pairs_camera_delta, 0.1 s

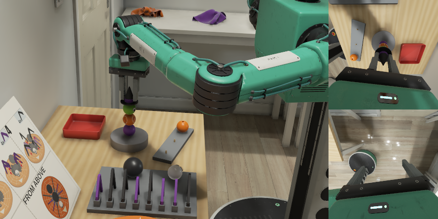R 24 -485 1791, -4 90 43, -14 -43 89, 110. L -105 -41 1294, -4 90 44, -97 -14 20, 27. Base. Camera 1493, 4 -90 -43

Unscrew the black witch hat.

R: position x=+0 y=+0 z=+0 rotation rx=+0.0 ry=+0.0 rz=+0.1 | L: position x=+0 y=+1 z=+0 rotation rx=+0.8 ry=-20.7 rz=-10.0 grip=-7
